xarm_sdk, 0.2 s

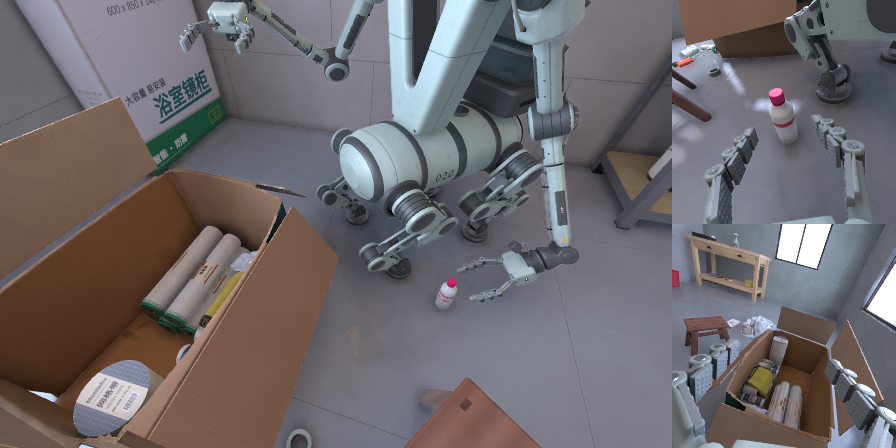R 531 -200 648, 55 81 -22, 83 -55 3, 116. L 72 333 101, 81 -33 -50, -38 -93 0, 80. Camera 608 596 848, -29 -63 -72, -90 44 -2
right.set_servo_cartesian([530.8, -199.9, 647.6, 173.4, -77.2, 62.8])
right.set_gripper_position(850)
left.set_servo_cartesian([71.6, 333.2, 101.4, -179.9, -60.3, -22.2])
left.set_gripper_position(586)

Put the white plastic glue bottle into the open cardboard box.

right.set_servo_cartesian([530.9, -199.8, 647.7, 173.4, -77.2, 62.8])
left.set_servo_cartesian([99.9, 323.3, 75.4, -179.9, -60.0, -22.2])
